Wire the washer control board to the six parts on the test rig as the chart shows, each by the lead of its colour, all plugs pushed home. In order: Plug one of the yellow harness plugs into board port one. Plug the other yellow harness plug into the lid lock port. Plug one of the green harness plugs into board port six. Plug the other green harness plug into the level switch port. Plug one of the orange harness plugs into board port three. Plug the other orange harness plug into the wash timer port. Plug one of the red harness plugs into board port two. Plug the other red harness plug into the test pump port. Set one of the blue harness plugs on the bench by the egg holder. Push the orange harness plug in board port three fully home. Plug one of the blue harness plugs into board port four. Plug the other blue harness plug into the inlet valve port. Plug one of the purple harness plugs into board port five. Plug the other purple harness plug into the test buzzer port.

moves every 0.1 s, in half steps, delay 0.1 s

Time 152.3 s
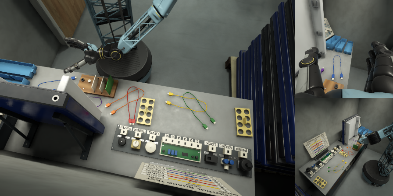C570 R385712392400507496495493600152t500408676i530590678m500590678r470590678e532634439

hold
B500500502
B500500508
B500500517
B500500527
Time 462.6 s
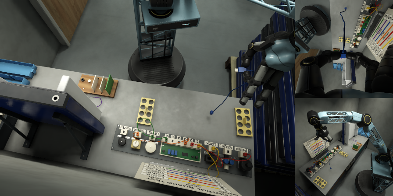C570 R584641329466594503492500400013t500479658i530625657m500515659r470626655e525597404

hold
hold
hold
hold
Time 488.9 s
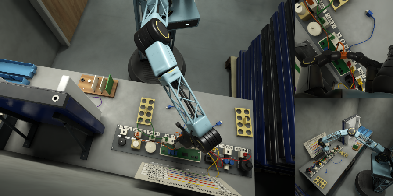C570 R542748288477595520569501573013t500480657i530626655m500516660r470626655e506648369

R512506475520452540500
R514510479516456544500
R518514484512462545500
R521524488510472545500
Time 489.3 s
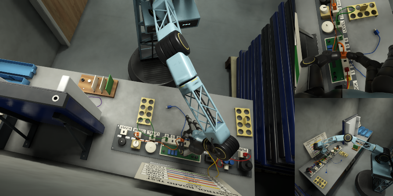C570 R544749282446582520537501593013t500480657i530626655m500516660r470626655e528660365

R523532494508482543500
R526540503506492539500
R522542506503496532500
R515538508502498522500
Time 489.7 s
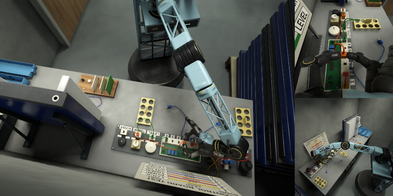C570 R547754281424562517523502597013t500480657i530626655m500516660r470626655e547676365

R509534509501500514500
R503524508
R501518506
R500508502498498502500
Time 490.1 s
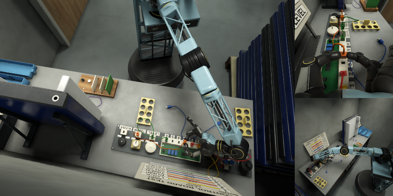C570 R550761282418554518523503597013t500480657i530626655m500516660r470626655e555688367

hold
hold
R500498500500500498500
hold
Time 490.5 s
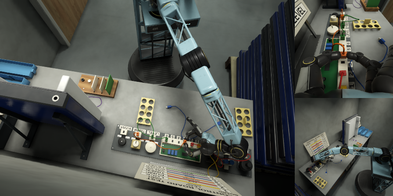C570 R550762283417553516522504598013t500480657i530626655m500516660r470626655e555688367

hold
R500502502
R502502500
R504504498502500500500
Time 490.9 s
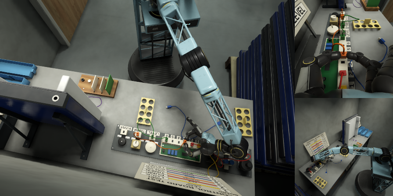C570 R550762283417554517522504598013t500480657i530626655m500516660r470626655e554687367

R506508497
R506510497502500498500
R506508497502500498500
R506508497
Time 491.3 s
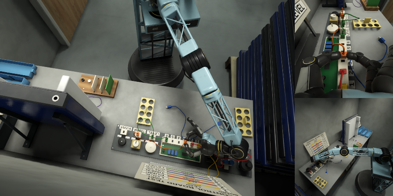C570 R551763282418554517522502598013t500480657i530626655m500516660r470626655e556691367

R508512497504500500500
R506510499
R504512500
R500510500
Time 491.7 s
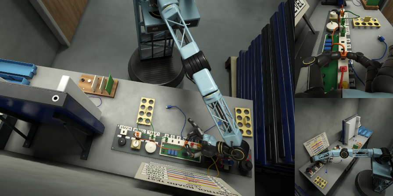C570 R553765282418554519522500597013t500480657i530626655m500516660r470626655e560698369

R498512500
R500512500
R500508500
hold
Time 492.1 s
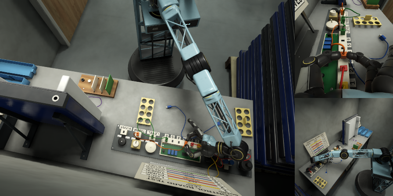C570 R552767282418554519522500597013t500480657i530626655m500516660r470626655e560701369

R500500500
hold
hold
hold
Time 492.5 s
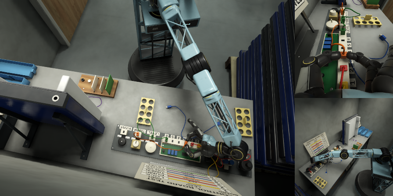C570 R552767282418554519522500598013t500480657i530626655m500516660r470626655e560701369

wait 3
R500506500
R500510500
R500514500
R500514502
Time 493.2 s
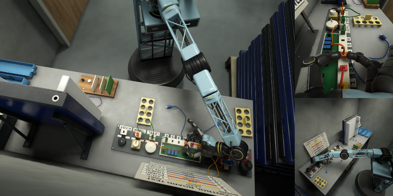C570 R552768281418554519522500598013t500480657i530626655m500516660r470626655e561702369

hold
R500500500
hold
hold
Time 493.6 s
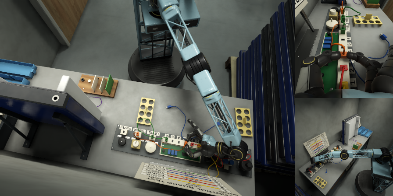C570 R553768281418554518522500598013t500480657i530626655m500516660r470626655e561702369

hold
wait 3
R498506502
R498510502
R498514502
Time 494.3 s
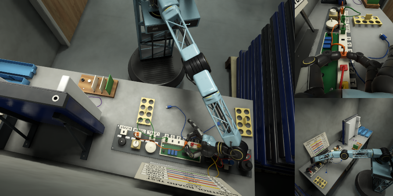C570 R553768281418554518522500598013t500480657i530626655m500516660r470626655e561702369

R496520502
R496522502
R496526502
R496522502
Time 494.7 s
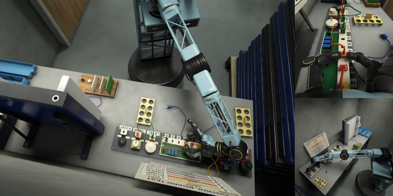C570 R552770282418554518522501598013t500480656i530626655m500517659r470626655e561704370

hold
hold
R498520502
R498508502
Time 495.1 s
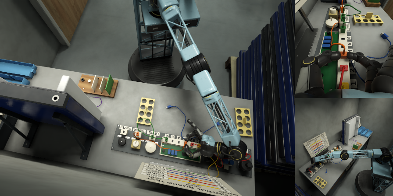C570 R552770282418554518522501598013t500480656i530626655m500517659r470626655e561704370

R498498502
R498496502
hold
hold
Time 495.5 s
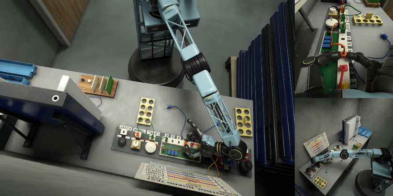C570 R552770282418554518522500598013t500480657i530626655m500516659r470626655e560702369

Rt500513493m500477486
Rt500504498m500491496
Rt500499500m500499500
Rm500501500
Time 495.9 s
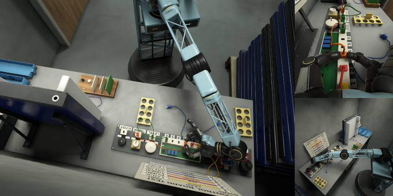C570 R552770282418554519522500598014t500479657i530626655m500517660r470626655e560702369

hold
Rt500499500
Rt500497500m500502500
Rt500493501i500500501m500508500
Rt500490502i500499501m500511500r500499501
Rt500493501m500508500
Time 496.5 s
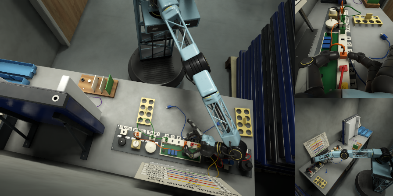C570 R552769282418554519522500598025t500474657i530627655m500523660r470626655e560702369

Rt500498500i500499501m500503500
Rr500499501
Ri500500501
hold
hold
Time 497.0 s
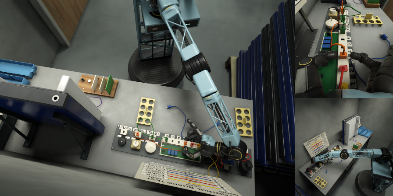C570 R552769282418554519522500598035t500470657i530626656m500528660r470625657e560702369

R502494498500500498500
R502486498498502496500
R506474499499502492500
R506466501497504488500i500502498
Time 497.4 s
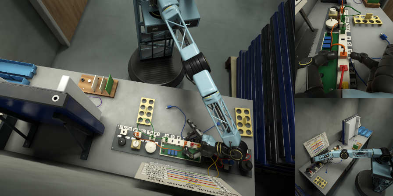C570 R552769282418554519522500598034t500470658i530623658m500528660r470625657e560700369

R510456505496504480500e449402483
R511448509495504471500e425376483
R514440517494502463500e409358485
R520444526492502459500e400360494
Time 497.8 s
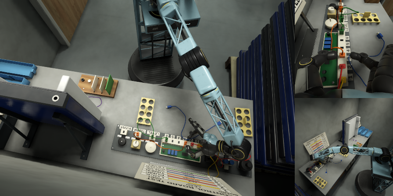C570 R554761282426565518524500597034t500470658i530623659m500528660r470625657e551683366

R523446534492502457500
R534448548493504451500
R544452559493504447500
R559458572491502445500
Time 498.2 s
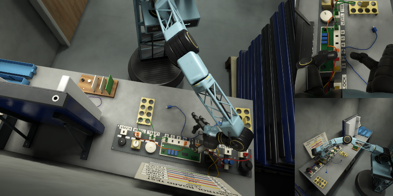C570 R559751289447583514525499597034t500470658i530623659m500528660r470625657e532656367

R572466583492500443500e382410533
R584480583496494443500
R587494573497486445500
R589514555499476448500e417512502
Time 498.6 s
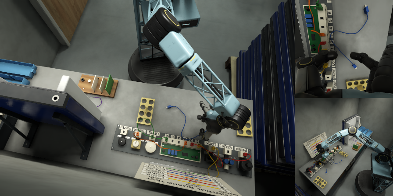C570 R574745304479597508522497597034t500470658i530623659m500528660r470625657e510637373

R588524541501466450500e425550485
R584538524505456452500e440582472
R585548512508452455500e459602466
R574558507510452457500e469622463
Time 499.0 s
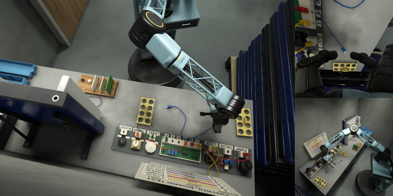C570 R590748312506600506503494600034t500470658i530623659m500528660r470625657e497643372

R558566502512456459500e475634465
R542574500514460463500e483636472
R530582499513466467500e494636475
R518580500512476475500e500616484
